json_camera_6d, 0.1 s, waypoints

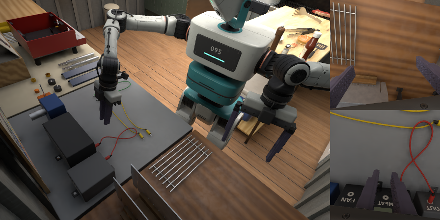R -261 40 888, -24 78 58, 66 57 -48, 25. L 252 113 634, -19 81 56, 87 40 -28, 128. Base. Camera 775, 9 -70 -71
{"right": {"position": [-0.261, 0.040, 0.888], "rotation": [0.708, -0.268, 0.654, 0.664, 0.570, -0.485], "gripper": 0.025}, "left": {"position": [0.252, 0.113, 0.634], "rotation": [0.453, -0.434, 0.778, 0.872, 0.399, -0.285], "gripper": 0.128}, "base": [0.000, 0.000, 0.000]}

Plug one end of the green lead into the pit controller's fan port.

{"right": {"position": [-0.276, 0.011, 0.923], "rotation": [0.687, -0.292, 0.665, 0.688, 0.554, -0.468], "gripper": 0.025}, "left": {"position": [0.251, 0.113, 0.634], "rotation": [0.453, -0.434, 0.779, 0.872, 0.398, -0.286], "gripper": 0.128}, "base": [0.000, 0.000, 0.001]}
